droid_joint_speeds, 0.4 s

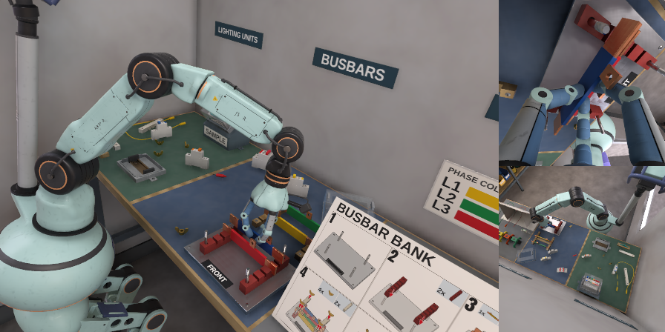R joints 54 29 79 -2 74 126, 268 -448 76, -24 0 -97, -97 -1 24, 12, tips 0 -4 143, 15 12 147, -15 12 147. Torso joints 152. Base. Camera -229 -891 654, 61 62 -50, 74 -66 9

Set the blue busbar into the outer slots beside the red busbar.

[-0.01, 0.04, -0.04, 0.00, 0.03, 0.01, 1.00, 0.000, 0.000, 0.000, 0.000, 0.000, 0.000, 0.000, 0.000, 0.000, 0.000, 0.000, 0.000, 0.000]
